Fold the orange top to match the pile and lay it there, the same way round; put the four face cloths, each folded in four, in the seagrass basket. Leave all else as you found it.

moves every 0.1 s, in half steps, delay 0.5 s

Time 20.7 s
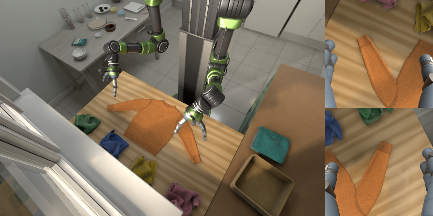C558 R404701418458587473446500584126t500425646i512574647m488574647e482684495 L522701334489586451403500523126t500575645i512426647m488426647e569684434

hold
hold
L499500502
Lt500494500i500506500m500506500
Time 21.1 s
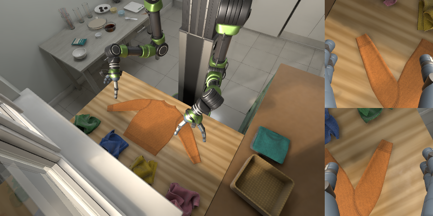C558 R404705418458587473446500584126t500425646i512574647m488574647e481691495 L522705334489586451403500523126t500575645i512426647m488426647e568691433

L503504499503500499500t500488500i500512500m500512500
L508508494504500499500t500488500i500512500m500512500
L512512489507502498500t500489500i500511500m500511500
L513516485509504499500t500489500i500511500m500511500
L516520484512506495500t500489500i500511500m500511500
L517524480514506496500t500489500i500511500m500511500
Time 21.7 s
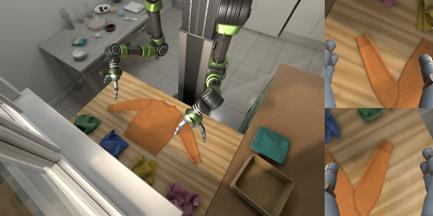C558 R404706418458587473446500584126t500425646i512574647m488574647e481691495 L522705334489586451403500523125t500572646i512429647m488429647e568691433

L517528480516506495500t500489500i500511500m500511500
L517530478516506497500t500489500i500511500m500511500
L517532480516504495500t500489500i500511500m500511500
L516532482516506497500t500489500i500512500m500512500
